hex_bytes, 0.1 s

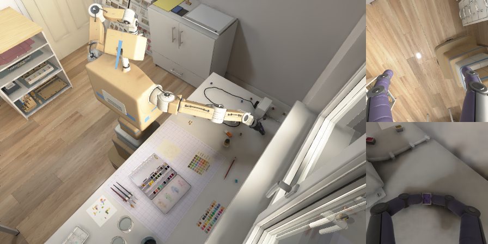R 593 1404 872, 69 71 14, 20 0 -98, 13, tips 0 -16 130, 0 14 130. L -321 1214 1436, 0 100 0, 54 0 -84, 126, tips 0 75 146, 0 -74 147. Base. Camera 1406, 2 84 55, 100 -2 0

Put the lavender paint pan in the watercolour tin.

800800800800800800EBE800800800800800800800800800800800800000800800800800800800800800800
